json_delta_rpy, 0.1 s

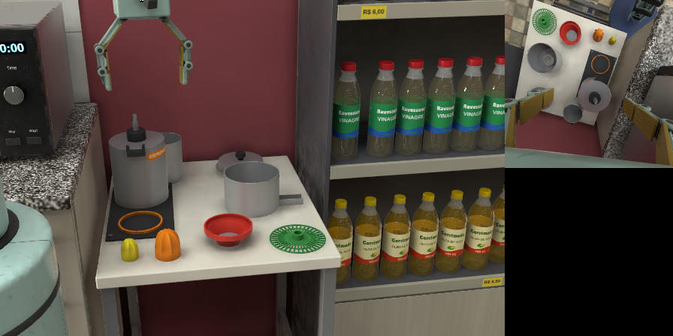R 719 -255 319, 0 1 -100, -18 98 1, 166. Camera -703 -308 703, 91 -13 -40, -14 -99 -1

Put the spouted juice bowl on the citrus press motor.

{"arm": {"position": {"x": -4.0, "y": -19.5, "z": -15.4}, "rotation": {"roll": 0.3, "pitch": -0.1, "yaw": 3.3}}}
